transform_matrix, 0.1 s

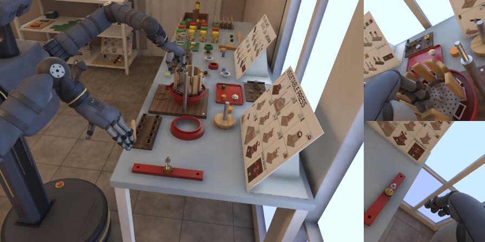R 479 -247 203, 0 0 -100, 100 0 0, 96, tips 15 -12 123, 21 106 124, 4 106 125, -13 107 122, -28 104 102. L 587 283 169, 2 -1 -100, -92 -40 -1, 15, tips 14 -31 124, 24 -60 126, 6 -62 125, -10 -42 57, -22 -41 51. Base. Camera 730 -795 689, -8 81 -59, 99 13 4
right matrix: 0.001 1.000 -0.001 0.479 1.000 -0.001 -0.001 -0.247 -0.001 -0.001 -1.000 0.203; gripper: 0.096; thumb: 0.015 -0.012 0.123; index: 0.021 0.106 0.124; middle: 0.004 0.106 0.125; ring: -0.013 0.107 0.122; little: -0.028 0.104 0.102
left matrix: 0.401 -0.916 0.017 0.587 -0.916 -0.401 -0.015 0.283 0.020 -0.009 -1.000 0.169; gripper: 0.015; thumb: 0.014 -0.031 0.124; index: 0.024 -0.060 0.126; middle: 0.006 -0.062 0.125; ring: -0.010 -0.042 0.057; little: -0.022 -0.041 0.051
base: 0.000 0.000 0.000

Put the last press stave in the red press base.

right matrix: 0.001 1.000 -0.001 0.478 1.000 -0.001 0.000 -0.248 0.000 -0.001 -1.000 0.203
left matrix: 0.377 -0.926 0.013 0.579 -0.926 -0.377 -0.007 0.259 0.011 -0.009 -1.000 0.208; gripper: 0.019; thumb: 0.015 -0.030 0.124; index: 0.024 -0.064 0.126; middle: 0.006 -0.064 0.125; ring: -0.010 -0.041 0.060; little: -0.022 -0.040 0.054
base: 0.000 0.000 0.001
